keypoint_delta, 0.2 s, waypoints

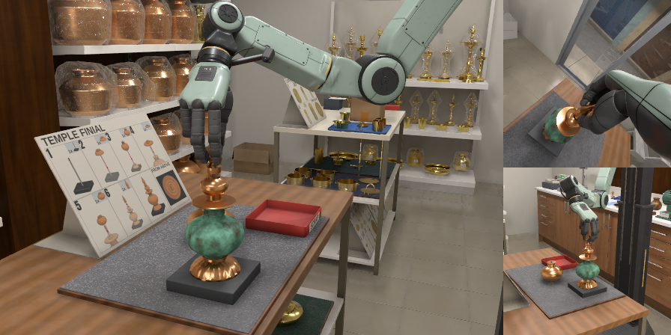R -69 203 855, -1 100 0, -23 0 -97, 20, tips 20 36 148, 32 75 150, 8 75 149, -14 52 68. Camera 476, 0 26 97, 100 -1 0

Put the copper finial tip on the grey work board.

R500490499496500486505499512t497509498i499495499m500497499r500500500
